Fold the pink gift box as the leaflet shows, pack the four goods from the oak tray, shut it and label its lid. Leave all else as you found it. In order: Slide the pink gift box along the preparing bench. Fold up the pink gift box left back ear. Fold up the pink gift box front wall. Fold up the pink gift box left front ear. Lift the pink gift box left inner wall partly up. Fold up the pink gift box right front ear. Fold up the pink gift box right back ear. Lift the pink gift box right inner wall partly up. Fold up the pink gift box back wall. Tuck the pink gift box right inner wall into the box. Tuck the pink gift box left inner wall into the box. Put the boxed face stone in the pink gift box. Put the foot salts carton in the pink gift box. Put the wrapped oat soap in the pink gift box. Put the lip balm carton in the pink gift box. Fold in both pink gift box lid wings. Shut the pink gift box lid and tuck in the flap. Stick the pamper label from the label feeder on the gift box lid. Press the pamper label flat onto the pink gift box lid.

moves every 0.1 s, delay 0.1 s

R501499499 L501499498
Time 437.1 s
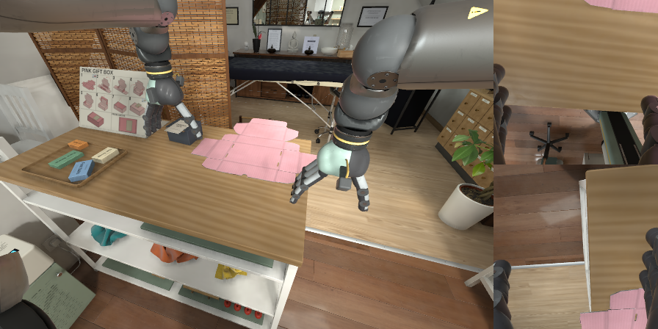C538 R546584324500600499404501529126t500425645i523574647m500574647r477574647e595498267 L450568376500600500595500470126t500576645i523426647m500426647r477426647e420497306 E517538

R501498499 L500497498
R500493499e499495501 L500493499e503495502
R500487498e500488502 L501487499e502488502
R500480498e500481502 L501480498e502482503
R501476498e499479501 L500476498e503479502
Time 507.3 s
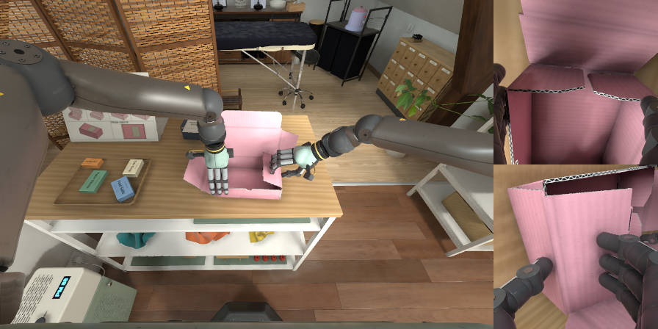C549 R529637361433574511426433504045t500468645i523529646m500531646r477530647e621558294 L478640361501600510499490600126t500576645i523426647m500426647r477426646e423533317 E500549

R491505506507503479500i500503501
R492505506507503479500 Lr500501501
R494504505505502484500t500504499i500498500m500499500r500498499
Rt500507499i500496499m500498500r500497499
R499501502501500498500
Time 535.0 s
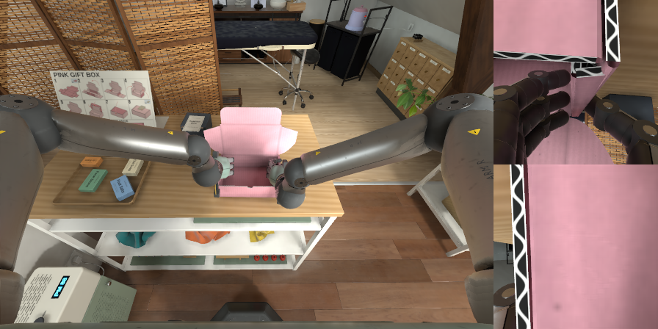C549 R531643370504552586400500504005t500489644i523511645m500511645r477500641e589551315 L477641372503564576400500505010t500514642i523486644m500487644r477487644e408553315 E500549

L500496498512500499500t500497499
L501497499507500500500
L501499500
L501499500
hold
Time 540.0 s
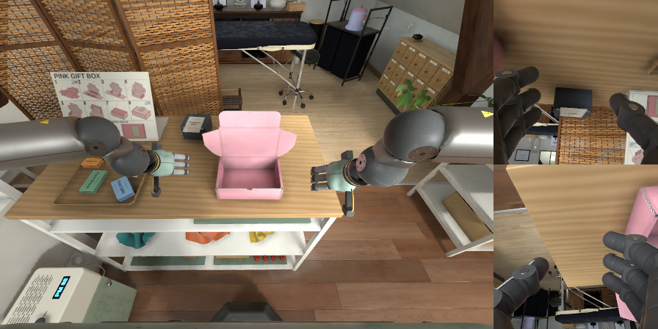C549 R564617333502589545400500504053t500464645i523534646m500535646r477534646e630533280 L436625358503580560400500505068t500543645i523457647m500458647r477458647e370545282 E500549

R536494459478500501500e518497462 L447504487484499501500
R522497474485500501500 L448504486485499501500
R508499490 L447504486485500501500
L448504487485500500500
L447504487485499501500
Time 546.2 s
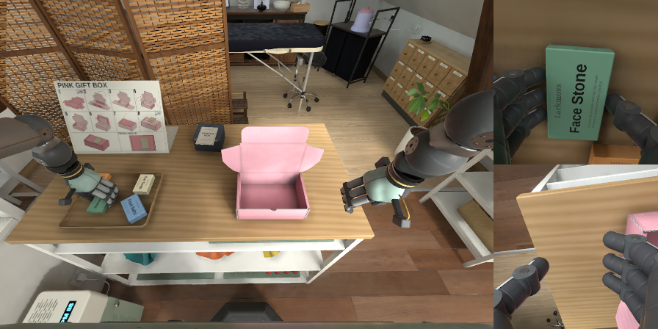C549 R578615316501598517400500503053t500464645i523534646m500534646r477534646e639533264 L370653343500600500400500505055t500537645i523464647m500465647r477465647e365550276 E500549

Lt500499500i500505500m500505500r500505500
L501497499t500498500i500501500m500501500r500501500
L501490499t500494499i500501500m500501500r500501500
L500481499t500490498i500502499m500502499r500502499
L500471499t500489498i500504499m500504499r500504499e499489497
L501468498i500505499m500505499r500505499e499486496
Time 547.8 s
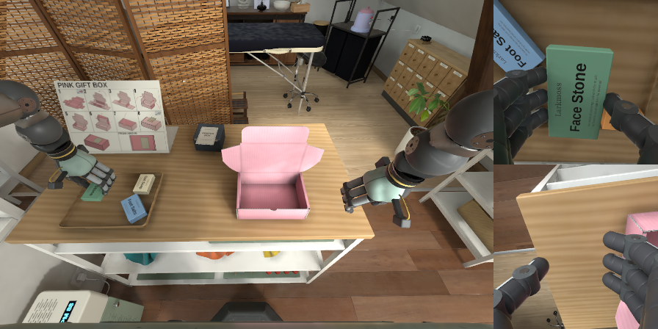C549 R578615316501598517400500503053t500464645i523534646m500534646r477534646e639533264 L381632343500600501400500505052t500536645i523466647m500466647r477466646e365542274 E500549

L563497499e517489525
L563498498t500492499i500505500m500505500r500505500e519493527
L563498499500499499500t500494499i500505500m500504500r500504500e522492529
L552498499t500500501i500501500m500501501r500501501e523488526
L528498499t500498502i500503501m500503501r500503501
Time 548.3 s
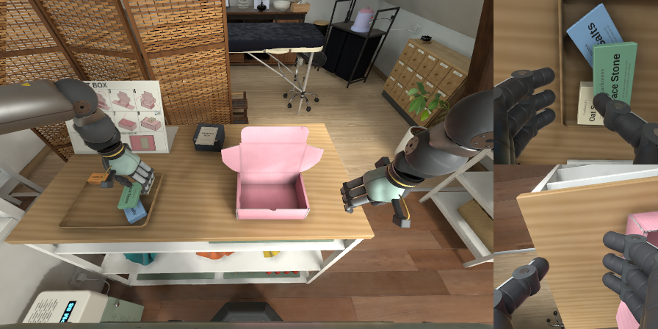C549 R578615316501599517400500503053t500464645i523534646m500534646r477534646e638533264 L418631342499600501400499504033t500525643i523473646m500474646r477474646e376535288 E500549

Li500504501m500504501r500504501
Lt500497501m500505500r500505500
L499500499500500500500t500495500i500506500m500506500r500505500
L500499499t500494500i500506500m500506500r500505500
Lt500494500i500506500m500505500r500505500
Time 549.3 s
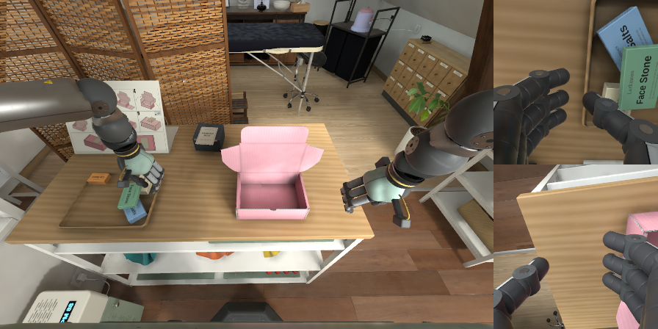C549 R578615316501599517400500503053t500464645i523534646m500534646r477534646e638533264 L422630342499600500400499503009t500514645i523487647m500487647r477486647e377534290 E500549

Lt500494500i500506500m500506500r500506500
Lt500494500i500506500m500506500r500506500
L497500499t500504500i500497500m500496500r500498500
L490500499500498500500t500509499i500491499m500491499r500492499
L485501500500497500500t500512499i500488499m500489499r500488499
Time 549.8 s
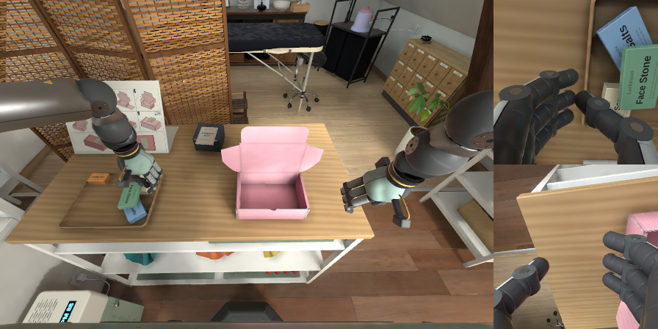C549 R578615316500599517400500503053t500464645i523534646m500534646r477534646e638533264 L422630342499600500400499503000t500509645i523493647m500492647r477492647e377534289 E500549

L484501500500497500500t500513500i500487500m500487500r500488500
L484501499500497500500t500513500i500487500m500488500r500488500
L484501500500497500500t500513500i500488500m500488500r500488500
L484501500500497500500t500513500i500488500m500488500r500488500
L484501500500497500500t500513500i500488500m500488500r500488500
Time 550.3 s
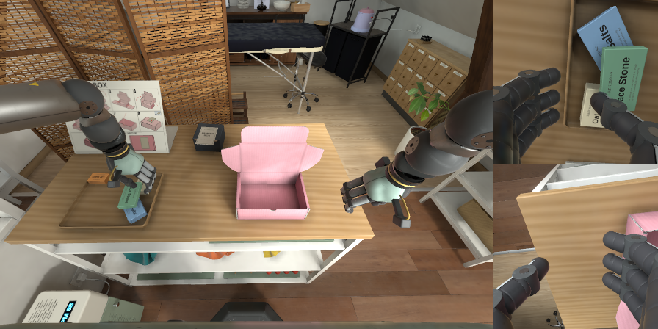C549 R578615316501598517400500503053t500464645i523534646m500534646r477534646e638533264 L413631343499600500400499498032t500526645i523475647m500475647r477475646e374536286 E500549

L484501500500497500500t500513500i500488500m500488500r500488500
L484501500500497499500t500511500i500489500m500489500r500489500
L485501499501497499500t500508500i500493500
L484501499501497500500
L484501500500497500500
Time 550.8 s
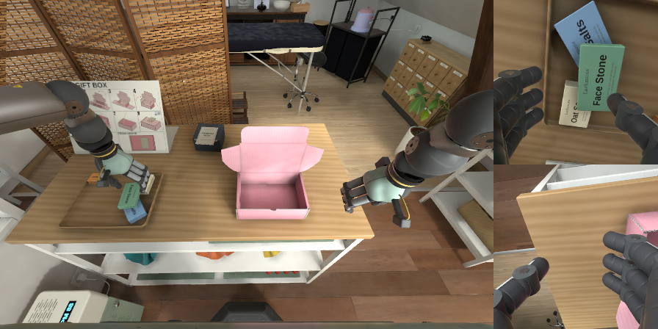C549 R578615316500599517400500503053t500464645i523534646m500534646r477534646e638533264 L405632343500600500400500492065t500542645i523459647m500459647r477459646e370538282 E500549

L485501500500497500500e500498499
L488501500500497500500e500498499
L493500500
hold
hold
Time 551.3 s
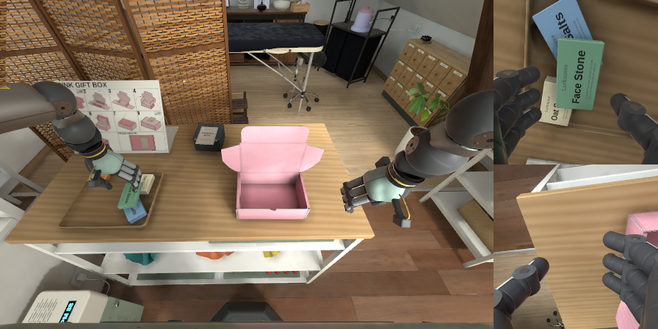C549 R578615316501599517400500503053t500464645i523534646m500534646r477534646e638533264 L398633344501600500401501487068t500544645i523458647m500458647r477458646e369538280 E500549

hold
hold
hold
L501498498
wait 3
L500513500500501501500
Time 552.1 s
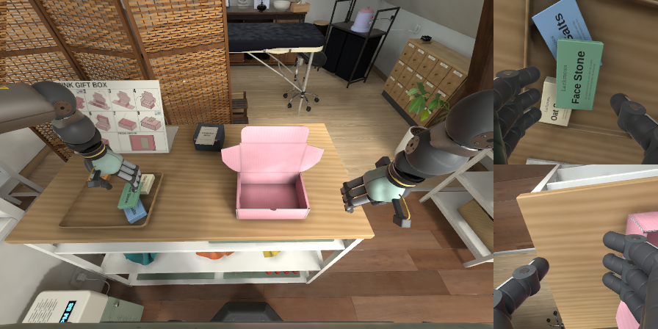C549 R578615316501598517400500503053t500464645i523534646m500534646r477534646e638533264 L398633344500600500401501487068t500544645i523458647m500458647r477458646e369538280 E500549

L499526501
L499529501500501500500
L500523500
L500517499
L500511498
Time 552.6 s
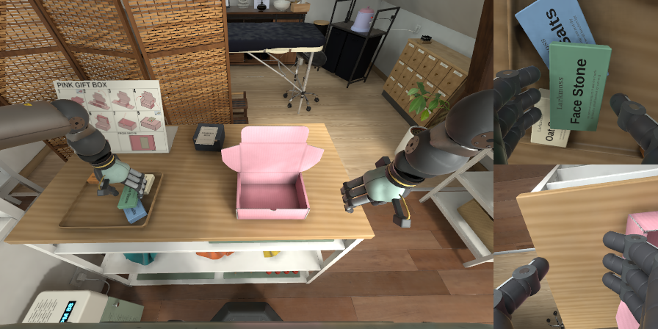C549 R578615316501599517400500503053t500464645i523534646m500534646r477534646e638533264 L398645344500600500401500489068t500544645i523458647m500458647r477458646e370542282 E500549

L500505499
hold
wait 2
Lt500497500i500503500m500503500r500504500
Lt500495500i500505500m500505500r500505500
Lr500505500
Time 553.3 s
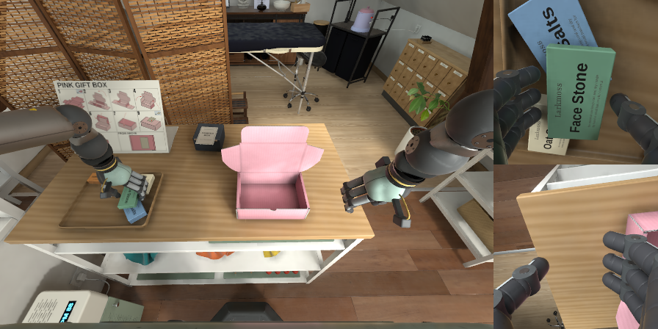C549 R578615316501598517400500503053t500464645i523534646m500534646r477534646e638533264 L398647344500600500401500489068t500543645i523458647m500458647r477458646e370543283 E500549

Lt500495500i500505500m500505500r500505500
Lt500495500i500505500m500505500r500505500
Lt500495500i500505500m500505500r500505500
Lt500495500i500505500m500505500r500505500
Lt500500499i500501500m500505500r500500501
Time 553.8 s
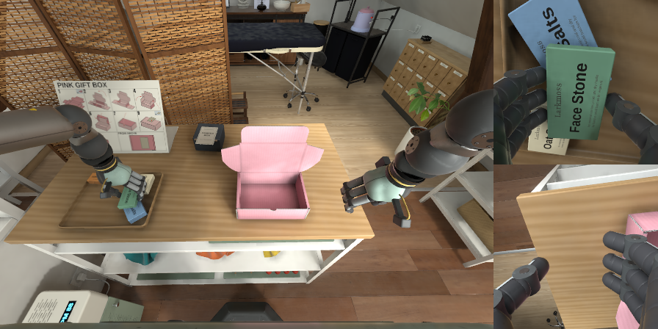C549 R578615316501599517400500503053t500464645i523534646m500534646r477534646e638533264 L398647344500600500401500489054t500537645i523466647m500466647r477466646e370543283 E500549

Lt500497499i500501500m500501500r500501500
Lt500492498i500503499m500502499r500503499
Lt500488498i500504499m500503499r500505499
Li500505499m500505499
hold
Li500506499r500505499
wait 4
L500495499
L501488499
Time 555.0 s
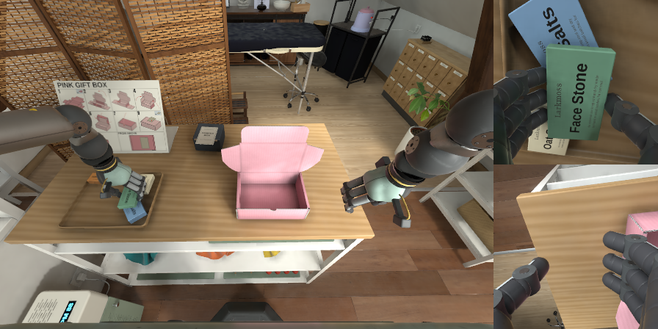C549 R578615316501599517400500503053t500464645i523534646m500534646r477534646e638533264 L398647344500600500401500489052t500536645i523466646m500466647r477466646e370543283 E500549

L501479499
L500471498e500487497
L500473499
hold
L500497499
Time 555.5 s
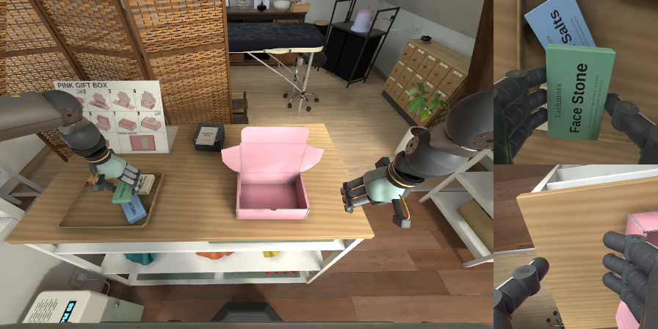C549 R578615316501598517400500503053t500464645i523534646m500534646r477534646e638533264 L398637344500600500401500489052t500536645i523466646m500466647r477466646e369539281 E500549

hold
L500499499
L511494498
L529485498500501500500
L546483498
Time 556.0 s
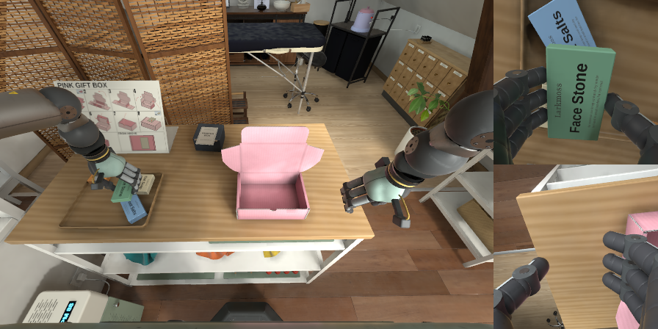C549 R578615316501599517400500503053t500464645i523534646m500534646r477534646e639533264 L400636344500600500401500489052t500536645i523466646m500466647r477466646e370539281 E500549

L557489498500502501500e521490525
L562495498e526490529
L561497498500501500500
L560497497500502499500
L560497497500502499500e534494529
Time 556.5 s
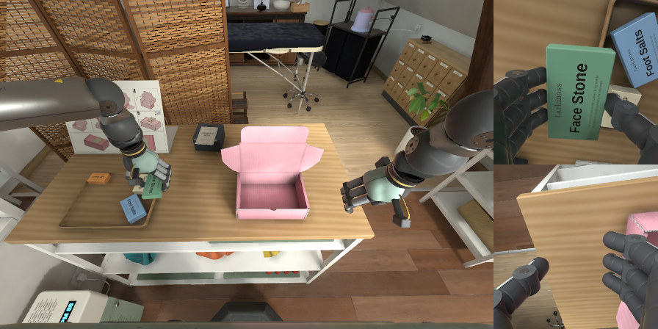C549 R578615316501599517400500503053t500464645i523534646m500534646r477534646e638533264 L428631343499600500400499491052t500536645i523466646m500466647r477466646e381534294 E500549

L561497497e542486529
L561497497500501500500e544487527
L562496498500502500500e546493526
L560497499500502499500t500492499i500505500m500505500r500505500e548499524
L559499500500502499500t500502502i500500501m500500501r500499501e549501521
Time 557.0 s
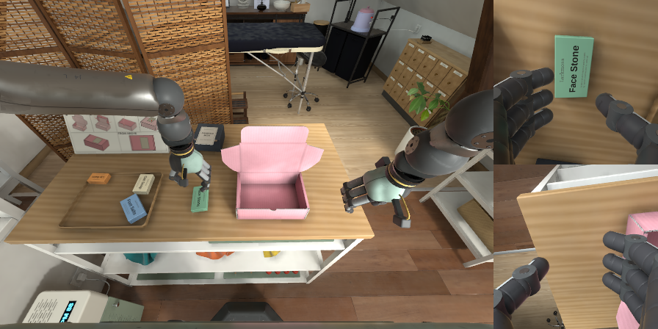C549 R578615316501598517400500503053t500464645i523534646m500534646r477534646e638533264 L462629342499600500400499494040t500528643i523471646m500470646r477471646e403529308 E500549

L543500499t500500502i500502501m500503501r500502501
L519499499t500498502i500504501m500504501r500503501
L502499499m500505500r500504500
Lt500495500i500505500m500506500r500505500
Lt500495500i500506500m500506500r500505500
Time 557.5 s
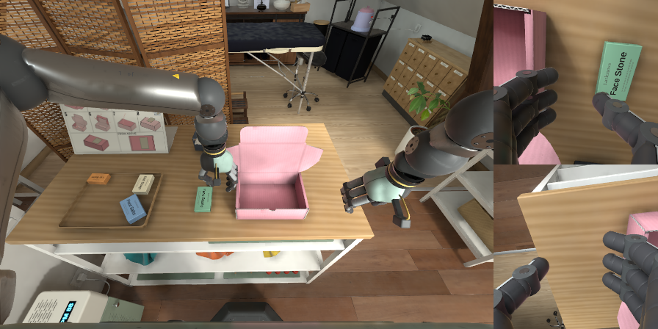C549 R578615316500598517400500503053t500464645i523534646m500534646r477534646e638533264 L480629342500600500400500496031t500525645i523476647m500476647r477474647e417529314 E500549

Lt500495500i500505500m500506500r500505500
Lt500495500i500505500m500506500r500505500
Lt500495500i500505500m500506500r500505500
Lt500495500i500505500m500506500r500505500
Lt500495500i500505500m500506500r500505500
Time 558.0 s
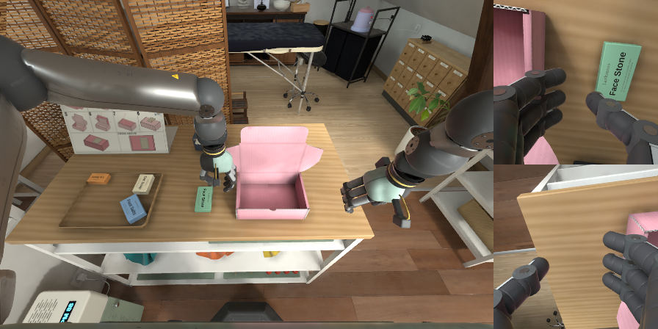C549 R578615316500599517400500503053t500464645i523534646m500534646r477534646e638533264 L480629342500600500400500496018t500519645i523483647m500483647r477481647e417530314 E500549

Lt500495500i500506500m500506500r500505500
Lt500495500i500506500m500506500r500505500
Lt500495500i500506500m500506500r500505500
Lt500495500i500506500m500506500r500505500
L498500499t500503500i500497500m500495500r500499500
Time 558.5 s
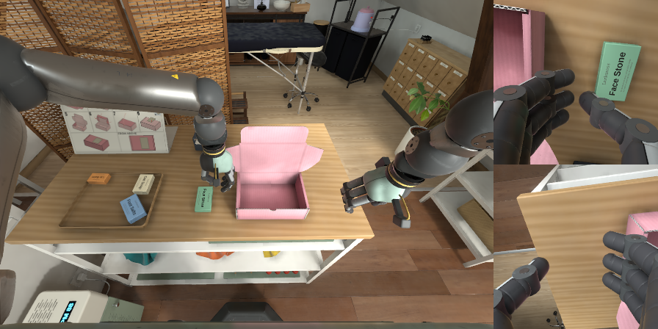C549 R578615316500599517400500503053t500464645i523534646m500534646r477534646e638533264 L480629342500600500400500496002t500512645i523491647m500492647r477488647e417530314 E500549

L494502499t500508500i500491500m500490500r500494500
L490505499t500511500i500487500m500487499r500490500
L488506500t500512500i500487500m500487500r500489500
L488506500500501500500t500512500i500488500m500487500r500488500
L488506500t500513500i500488500m500488500r500488500
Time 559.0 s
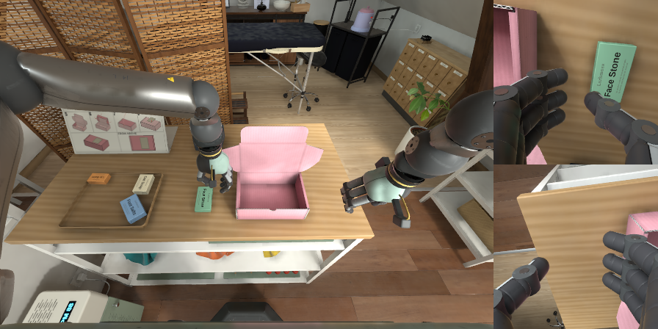C549 R578615316500599517400500503053t500464645i523534646m500534646r477534646e638533264 L476632342500600500400500496023t500521645i523480647m500480647r477480647e414531314 E500549

L488506500t500513500i500488500m500488500r500488500
L488506500t500513500i500488500m500488500r500488500
L488506500t500513500i500488500m500488500r500488500
L488506499t500511500i500490500m500490500r500490500
L488506499501501500500
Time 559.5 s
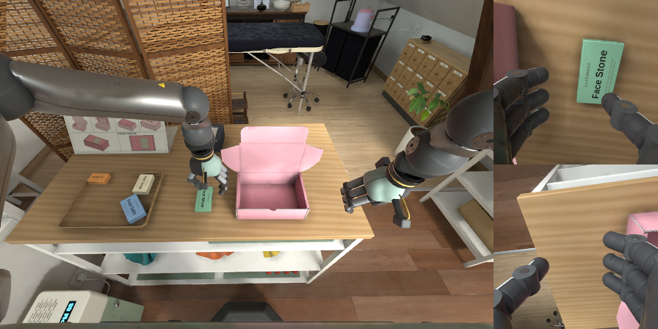C549 R578615316500599517400500503053t500464645i523534646m500534646r477534646e638533264 L471635343500600500400500497055t500537645i523464647m500464647r477464647e410533313 E500549

L489506500
L489506500
L488505500
L489505500
L494503499500501500500
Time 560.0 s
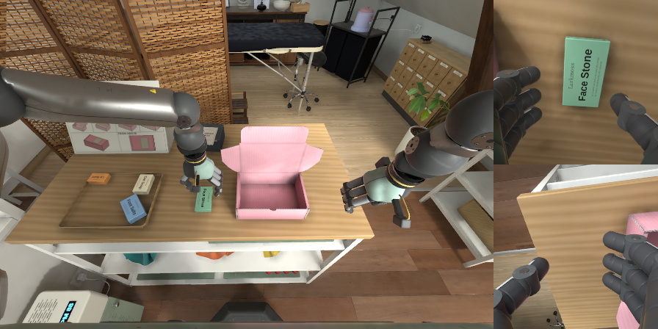C549 R578615316500598517400500503053t500464645i523534646m500534646r477534646e638533264 L465638343500600500400500498068t500544645i523458647m500458647r477458647e406535311 E500549

L498500499
hold
hold
L498514499500500498500e499507501
L497528499500499497500
